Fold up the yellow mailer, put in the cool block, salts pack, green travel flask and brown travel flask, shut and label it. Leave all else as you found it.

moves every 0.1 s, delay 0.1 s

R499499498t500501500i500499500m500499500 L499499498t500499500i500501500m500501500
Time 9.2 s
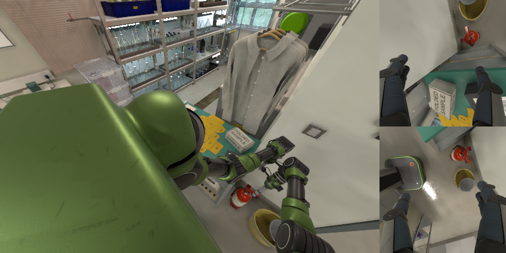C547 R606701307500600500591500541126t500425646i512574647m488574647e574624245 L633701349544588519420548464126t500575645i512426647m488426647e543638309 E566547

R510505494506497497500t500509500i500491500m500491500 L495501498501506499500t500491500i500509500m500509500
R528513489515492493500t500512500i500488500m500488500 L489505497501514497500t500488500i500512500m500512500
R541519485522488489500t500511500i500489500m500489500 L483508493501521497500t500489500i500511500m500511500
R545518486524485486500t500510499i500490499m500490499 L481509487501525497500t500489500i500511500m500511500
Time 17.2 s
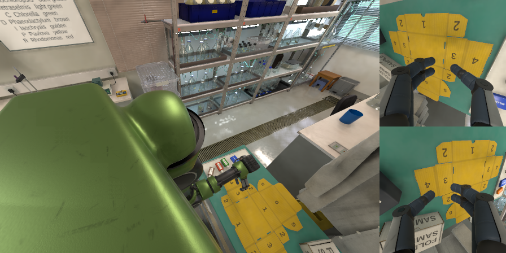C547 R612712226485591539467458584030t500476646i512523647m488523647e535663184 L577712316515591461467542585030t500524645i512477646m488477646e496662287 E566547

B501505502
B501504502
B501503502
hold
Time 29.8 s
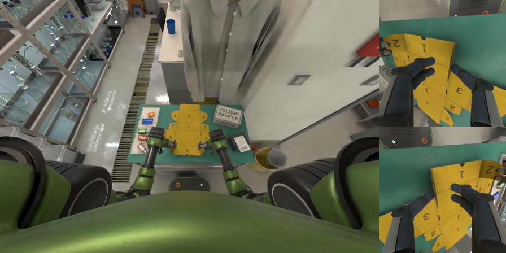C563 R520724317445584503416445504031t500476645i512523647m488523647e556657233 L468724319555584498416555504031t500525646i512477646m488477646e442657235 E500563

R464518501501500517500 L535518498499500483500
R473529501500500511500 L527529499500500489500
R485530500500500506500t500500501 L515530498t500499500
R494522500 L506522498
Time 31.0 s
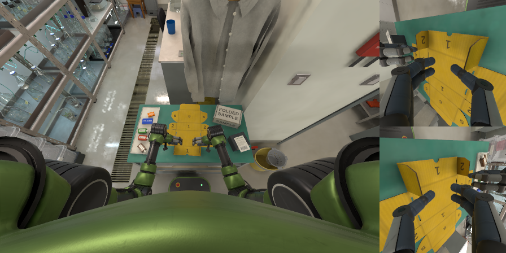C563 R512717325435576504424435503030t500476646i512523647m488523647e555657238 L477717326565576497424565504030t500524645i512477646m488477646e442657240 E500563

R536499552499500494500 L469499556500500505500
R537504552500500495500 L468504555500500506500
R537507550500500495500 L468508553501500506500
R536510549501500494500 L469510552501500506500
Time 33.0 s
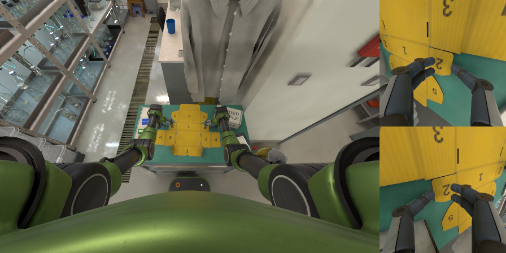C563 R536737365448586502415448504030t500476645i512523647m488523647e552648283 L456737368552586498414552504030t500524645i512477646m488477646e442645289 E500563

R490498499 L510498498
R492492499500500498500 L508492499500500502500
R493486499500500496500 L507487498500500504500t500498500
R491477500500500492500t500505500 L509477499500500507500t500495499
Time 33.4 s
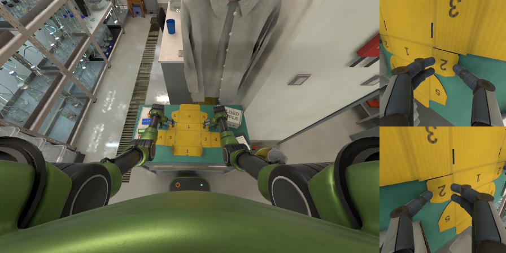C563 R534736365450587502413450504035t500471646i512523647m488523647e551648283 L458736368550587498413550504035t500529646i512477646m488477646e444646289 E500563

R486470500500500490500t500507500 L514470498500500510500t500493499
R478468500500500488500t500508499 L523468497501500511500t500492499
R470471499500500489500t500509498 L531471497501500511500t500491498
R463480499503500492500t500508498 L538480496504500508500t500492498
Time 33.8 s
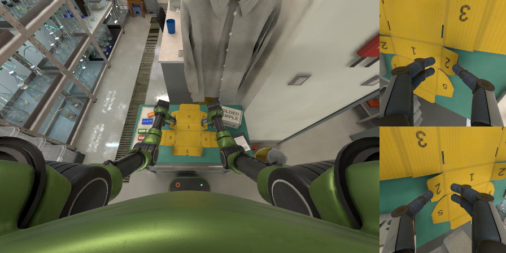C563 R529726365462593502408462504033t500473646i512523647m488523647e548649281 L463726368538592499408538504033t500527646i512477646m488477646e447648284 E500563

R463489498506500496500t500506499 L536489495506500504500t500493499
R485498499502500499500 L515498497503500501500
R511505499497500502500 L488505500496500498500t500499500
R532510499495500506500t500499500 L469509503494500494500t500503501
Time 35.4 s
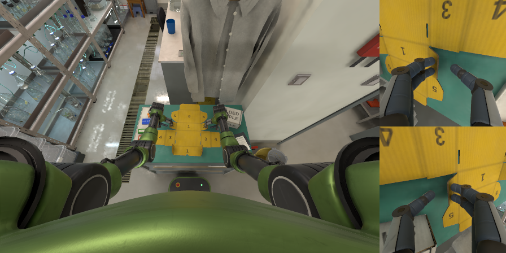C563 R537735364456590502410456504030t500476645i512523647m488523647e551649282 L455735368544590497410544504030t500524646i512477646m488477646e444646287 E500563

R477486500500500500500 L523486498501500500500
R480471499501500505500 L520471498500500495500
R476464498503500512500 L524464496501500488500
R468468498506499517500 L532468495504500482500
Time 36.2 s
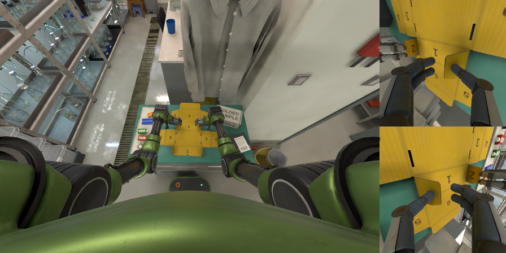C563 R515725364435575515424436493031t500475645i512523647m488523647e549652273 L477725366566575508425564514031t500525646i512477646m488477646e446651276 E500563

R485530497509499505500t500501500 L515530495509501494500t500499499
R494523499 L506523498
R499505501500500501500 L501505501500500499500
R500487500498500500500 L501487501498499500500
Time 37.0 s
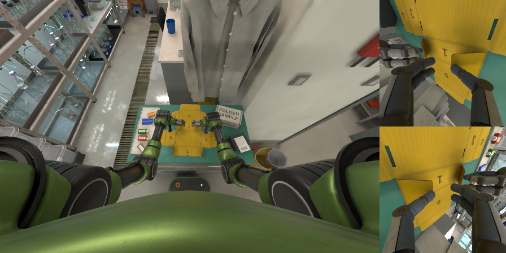C563 R510724363433571522426435487030t500476645i512523647m488523647e549654266 L482724365568572515427565520030t500524646i512477646m488477646e446653270 E500563

R513475454513504492500 L477471508500496516500
R512486447514504492500 L471488511498496518500
R510495443515504492500 L473504513495496516500
R509500442515504493500 L481512513494497513500
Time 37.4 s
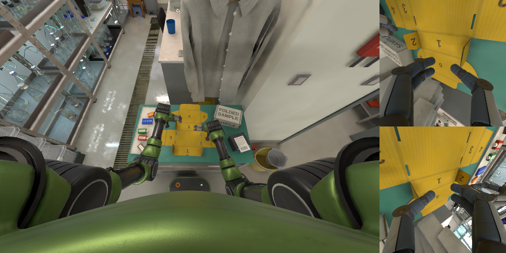C563 R515716349443574536418445482030t500476645i512523647m488523647e553657245 L473715369552584517415549516030t500524646i512477646m488477646e447653270 E500563

R509502441515504493500 L490511509495498508500
R509503441515504492500
R508504441515504492500 L499501500
R508505442515503492500 L500499498500500501500
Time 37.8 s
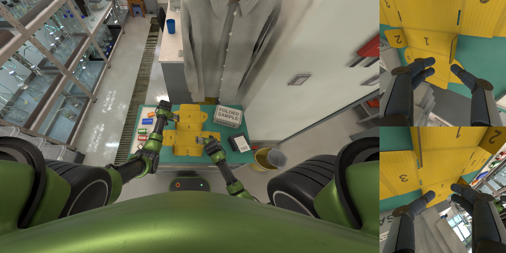C563 R518717328453571552412458477030t500476645i512523647m488523647e563654220 L469719372543589514410542511030t500524646i512477646m488477646e448651277 E500563

R506509451514503494500
R505512463512503495500
R503509479
hold
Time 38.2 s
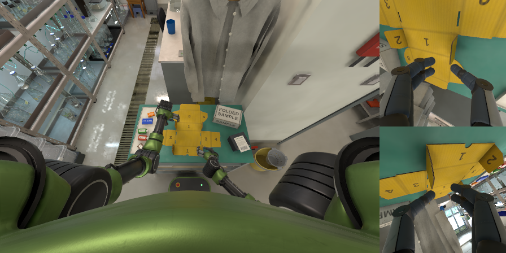C563 R520720313460565565408469475030t500476645i512523647m488523647e580648214 L469719372543589514410541511030t500524646i512477646m488477646e448651278 E500563

R500501497501500500500
hold
hold
hold
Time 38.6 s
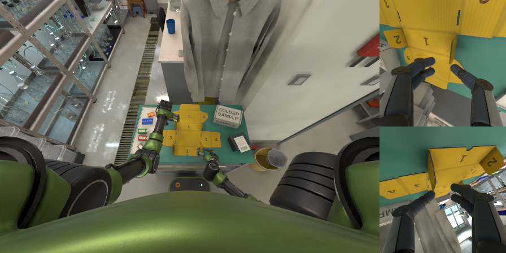C563 R520721311461564566408470474030t500476645i512523647m488523647e584647214 L469719372543589514410541511030t500524646i512477646m488477646e448651277 E500563

hold
hold
hold
hold
hold
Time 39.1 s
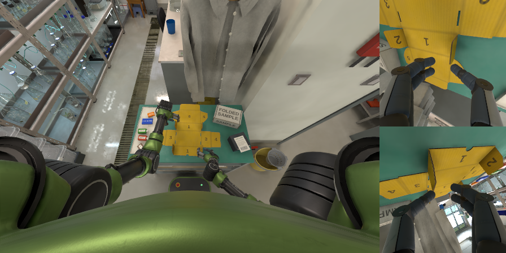C563 R520721311460564566408470474030t500476645i512523647m488523647e583647214 L469719372543589514410541511030t500524646i512477646m488477646e448651277 E500563

R502508498t500504500i500496500m500496500 L499511500495500500500t500495500i500503501m500503501
R505517498t500505500i500495500m500495500 L498522501491500500500i500504501m500504501
R505525499t500505500i500495500m500495500 L498529502487500500500t500495500i500505500m500505500
R502526500t500505500i500495500m500495500 L499528502486500501500t500495500i500506500m500506500
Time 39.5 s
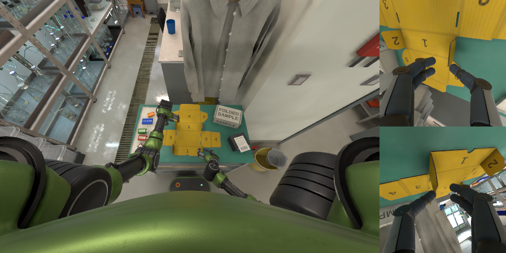C563 R521723311461564566408470474025t500479645i512521647m488521647e583647214 L469723372543590509410542509025t500521646i512479647m488479647e448649282 E500563

R499519500t500505500i500495500m500495500 L500520501486500501500t500495500i500506500m500506500
R498511499t500505500i500495500m500495500 L500511500487500501500t500495500i500505500m500505500
R498505498t500505500i500495500m500495500 L501503499t500495500i500506500m500506500
Rt500505500i500495500m500495500 L501500498496500500500t500495500i500506500m500506500
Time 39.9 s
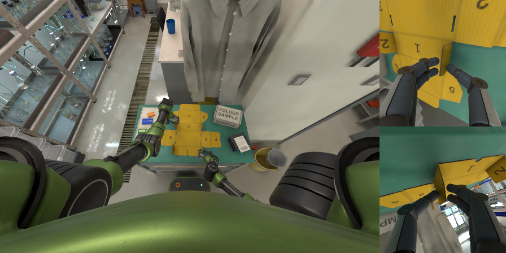C563 R522731311461564566408470474013t500485645i512515647m488515647e581649215 L469731372542590494409542502013t500515646i512485647m488485647e450641295 E500563

R498501498t500505500i500495500m500495500 L501500497t500494500i500506500m500506500
Rt500505500i500495500m500495500 L501500499t500494500i500506500m500506500
Rt500505500i500495500m500495500 Lt500496500i500503500m500503500
R499500500t500499500i500499500m500497500 Lt500490495i500508496m500508496
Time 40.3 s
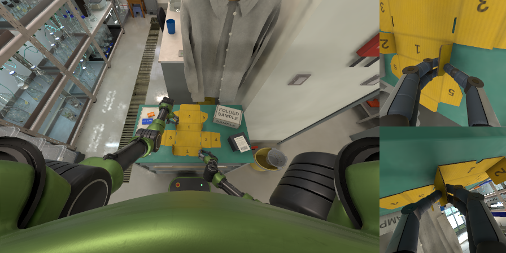C563 R521731311461564566408470474003t500490646i512510647m488510647e581649216 L469731372542590490409542501002t500510646i512491647m488491647e451639299 E500563

Rt500510495i500492496m500492496 Lt500480488i500516491m500516491
Rt500520489i500484492m500484492 Lt500474482i500522487m500522487
Rt500527483i500478488m500479488 Lt500475484i500521489
Ri500479489m500480489
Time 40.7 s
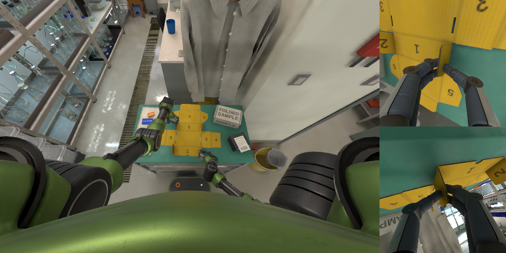C563 R521732311461564566408470474000t500492645i512508646m488508646e581649216 L470731372542590490409542501000t500507644i512493646m488493646e451639299 E500563

Rt500525485 L500499498m500521489
Rt500524486m500479489
hold
hold
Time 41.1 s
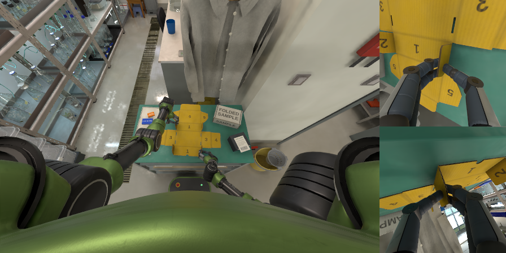C563 R521732311461564566408470474000t500494644i512508646m488507646e580649216 L470731372542590490409542501000t500507644i512493646m488493646e451639299 E500563

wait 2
R499498501493500500500 L501498496506500500500
R499495504486501500500 L502497494512501500500
R499491508479501501500 L502494490518501499500
R499490512474501501500 L501492488522500498500
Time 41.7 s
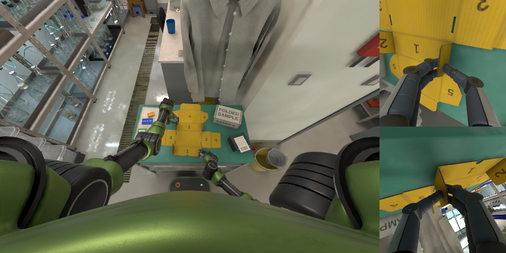C563 R521731311461569561408468477000t500494644i512508646m488507646e578649215 L470731372542591496409542504000t500507644i512493646m488493646e450643293 E500563

R500489520470500502500 L500492489524498496500
R501490527468499502500 L499493491525497494500
R502493532467498502500 L499495493524496493500
R503496534467498502500 L500497493524496492500
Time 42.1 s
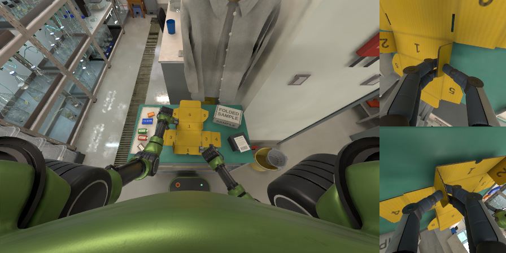C563 R522728318460585535408461490000t500493644i512507646m488508646e564654221 L470729370545587521411542514000t500507644i512493646m488493646e447653273 E500563

R504500535467498502500 L501500492525496492500
R504504536467498502500 L501502490525496491500t500476486i500521489m500523488
R504508537468498501500t500522488i500478489m500478488 L501505489525497491500
R504510536470498500500 L502507488524498492500
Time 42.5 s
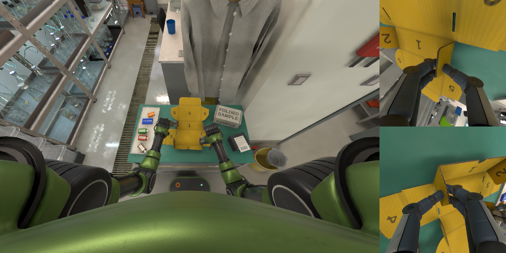C563 R523727329458591499409458504000t500495643i512509646m488508646e552657248 L470728368550573547414545522000t500507644i512493646m488492647e445657256 E500563

R504510534480499500500 L502510487520498493500t500477487m500524486
R504510530490499500500 L503514486515499493500
R504510527m500477487 L503517487506499493500t500476486m500523487
R503510524501499500500 L504520487498500494500
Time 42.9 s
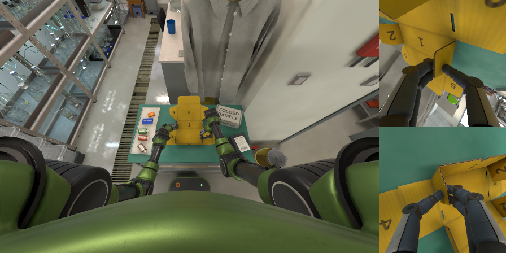C563 R524730340457586472410460514000t500494644i512508645m488509647e548651276 L470728366554554565417546532000t500506643i512492646m488490648e443657245 E500563

R502509518i500480490m500475485 L505522486491500496500
R500507513 L505524485488501498500
L505525485487502499500
L504526486489502499500
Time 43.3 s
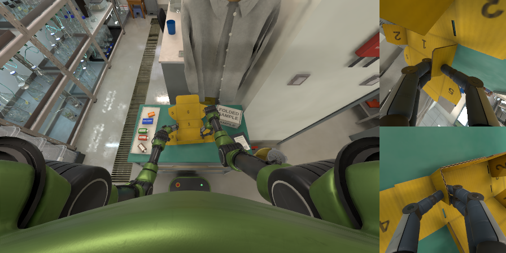C563 R526732346458585470409460513000t500495643i512508644m488509648e547648286 L470729365556552564419551529000t500504642i512489647m488487649e443657246 E500563

hold
Rt500521488i500480492m500474484
L505523491t500481489
hold
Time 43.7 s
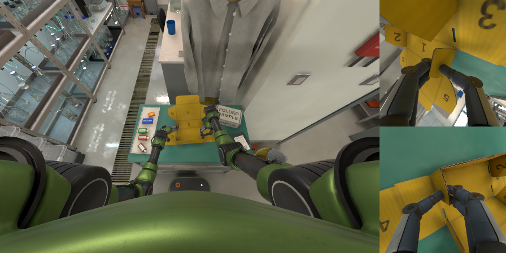C563 R525732346458586470409460513000t500495643i512508644m488509648e546648287 L470729364557555561420554526000t500502641i512488648m488484648e443657246 E500563

hold
Rt500520489m500473483
hold
hold
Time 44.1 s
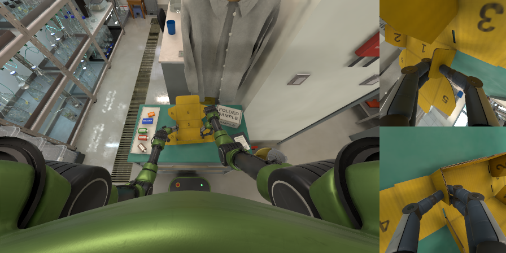C563 R525732346458586470409460513000t500495643i512508644m488509648e546648287 L470730363557555561420554526000t500502640i512488648m488484648e443657246 E500563

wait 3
Ri500481493m500472482
hold
R499504504503498500500 L503518494497499501500
R499506501503494500500 L502513492501495501500
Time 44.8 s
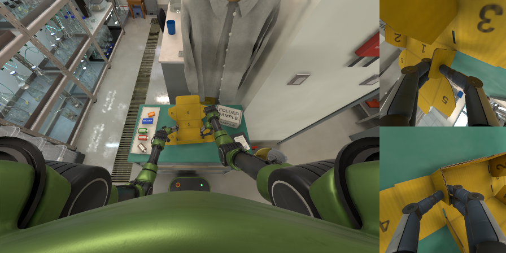C563 R525732346458586470409460513000t500495643i512508645m488509648e546648287 L470730363557555561420554526000t500501640i512488648m488484648e443657246 E500563

R499506500502493500500 L502512490504494501500
L502512487506496500500
Rt500519491i500480492m500472481 L503513485
L503513485499500500500
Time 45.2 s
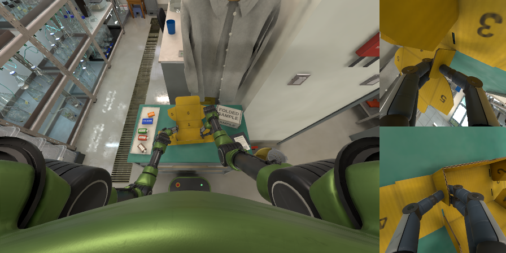C563 R525732345460586467408460507000t500495643i512508645m488509648e546648286 L470730360552551568418551524000t500502641i512489648m488485648e442657240 E500563

L503514484493501500500
L503516483488501499500
R500506499 L503516485487501499500
hold
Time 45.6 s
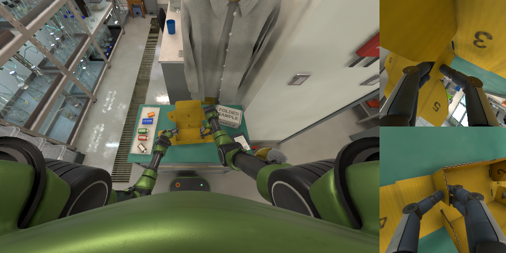C563 R525732345461586467408460507000t500495643i512508645m488509648e546648286 L470731356552553567418552523000t500502641i512490648m488485648e442657238 E500563

Rm500471480
hold
hold
L502512490497501500500
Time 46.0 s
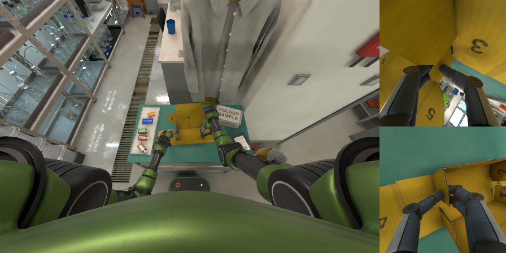C563 R526732345461586467408460507000t500495643i512509645m488509648e546648285 L470732355552555565418553520000t500502641i512490648m488485648e442657237 E500563

R500505499 L502514488499501500500
R499502498504500500500 L502515487500501500500
R499499496505500500500 L502515487501501500500
R499499496 L502514488
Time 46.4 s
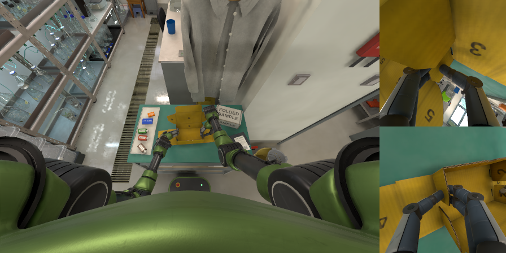C563 R526732345461586467408460507000t500495643i512509645m488509647e546648284 L471733354552553567418552522000t500502641i512490648m488485648e441657236 E500563

hold
Rt500518491i500481492m500470479
L502511492
hold
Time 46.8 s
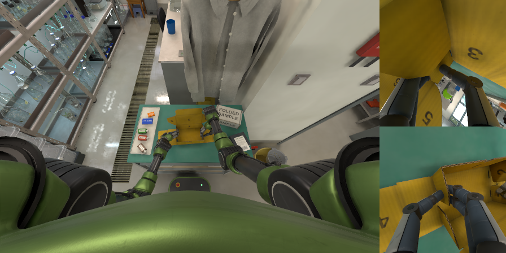C563 R525731344461587469408460505000t500495643i512508646m488508647e546649281 L471734353552551569417551524000t500502641i512490648m488486648e441657235 E500563

hold
L501507494498501500500
L500505496501501500500
L500504496504501500500
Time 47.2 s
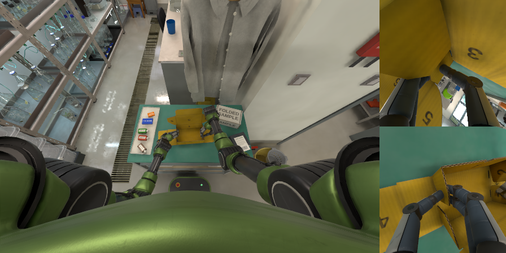C563 R525731344461587469408460505000t500495643i512508646m488508647e546649281 L470734353551551569417550524000t500502641i512490648m488486648e441657235 E500563

L501505496505501500500
hold
hold
hold
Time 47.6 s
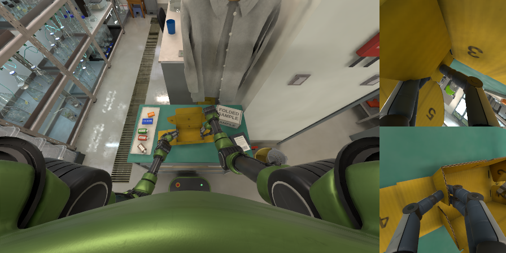C563 R525731344461587469408460505000t500495643i512508646m488508647e546649281 L470733353551547572417549527000t500502641i512490648m488486648e441657234 E500563

Rm500470478
hold
R499504500
R499506501501501501500
R499508502499501501500
R500508502 L501508494501501500500
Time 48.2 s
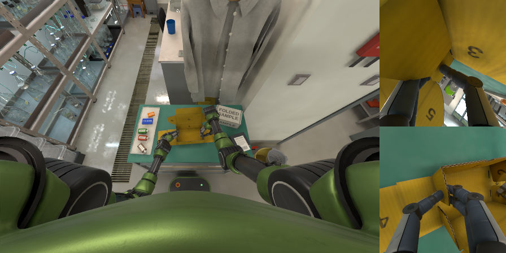C563 R525731344461586468408460506000t500495643i512508645m488508647e546649282 L470733353551548572417549527000t500502641i512490648m488486648e441657234 E500563

Rt500517492m500469478 L501510493
Rt500523486i500479490m500478488
hold
R499506501 L501510493501501500500
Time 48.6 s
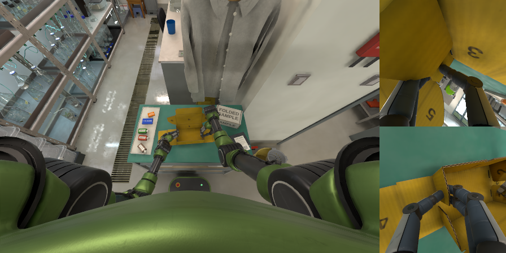C563 R526732344460585466409460507000t500495643i512509645m488509647e546648285 L471734353551547572417549527000t500502641i512490648m488486648e441657235 E500563

hold
hold
hold
R499505501t500517491i500483493m500482491
R499504501t500506497i500494498m500494497
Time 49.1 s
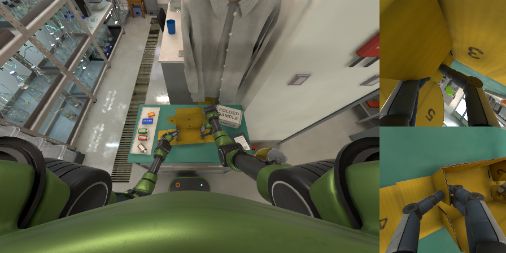C563 R526732344460585467409460507000t500496642i512509645m488510648e546648285 L471734353552547572417549527000t500502640i512490648m488486648e441657235 E500563

R499503501t500499500i500501500m500501500 L501509493501501502500
R500501501t500498500i500501500m500502500 L501509493501501503500
R501494501t500496500i500502500m500502499 L501509493501501504500
R502485501t500496500i500503500m500503499 L501509493501501505500
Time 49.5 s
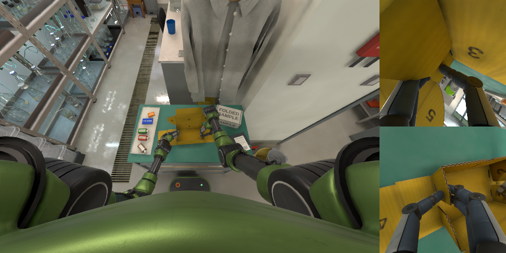C563 R526732344460586467409460507000t500494643i512511646m488512648e546648284 L471733353551548571417548527000t500502640i512490649m488486648e441657235 E500563

R503473502t500485502i500513500m500512499 L500509493501500505500
R507467502501500500500t500479502i500518500m500517499 L499509493501500505500
R521475505505500501500t500482502i500514501m500513499 L499509493501500504500
R538490507509500501500
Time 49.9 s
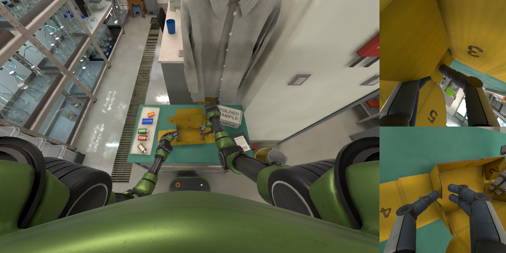C563 R526724345460586469409460506024t500481644i512521646m488522647e547649281 L471733352549551571414544527000t500502641i512490648m488487648e440657234 E500563

R550503509512500502500
R555511509514500503500
R554516509514500503500
R551520508514500502500
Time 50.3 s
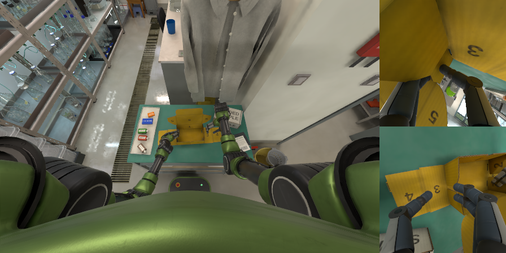C563 R542723349458588480410457501041t500471645i512529647m488529646e552652275 L471733352548552571414543527000t500502641i512490648m488487647e440657234 E500563

R543519507513501501500t500499500
R534516506511501501500
R521510504
R509505501503500500500
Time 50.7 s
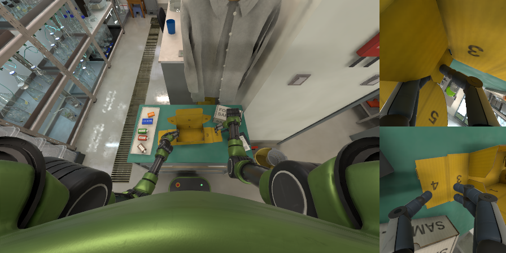C563 R558729352455589494411455494042t500470645i512529647m488529646e556653270 L471733353548552571414543527000t500502641i512490648m488487647e440657234 E500563

hold
hold
hold
R499508496500501500500
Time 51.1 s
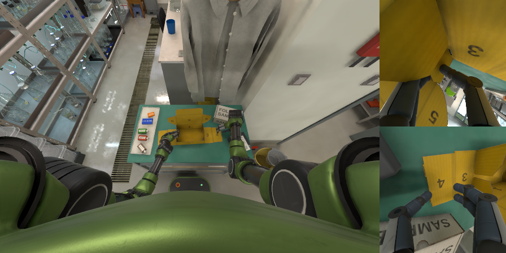C563 R560731352455589497411455493042t500470645i512529647m488529646e557653270 L471733353548552571414543527000t500502641i512490648m488487647e440657234 E500563

R499515494
R499517494500501500500
R499513497
R496507499
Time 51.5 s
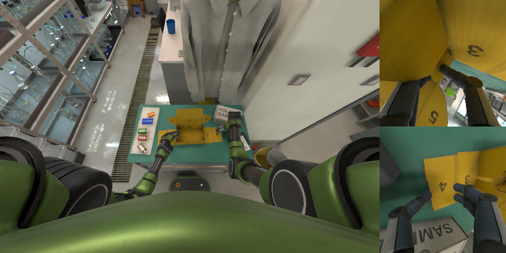C563 R560735351455589497411455494042t500470645i512529647m488529646e557654270 L471733353548552571414543527000t500502641i512490648m488487647e440657234 E500563

R492503499
R490500499
R490498498
R492493498500500501500
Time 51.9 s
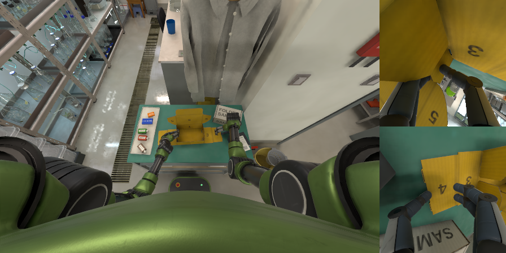C563 R558737351455589497411455494043t500469645i512529647m488529646e556654270 L471733353548552571414543527000t500502641i512490648m488487647e440657234 E500563

R494487498500500503500t500503500
R494478499500500504500t500506500
R490471499499500506500t500508500
R484469499499500506500t500510499
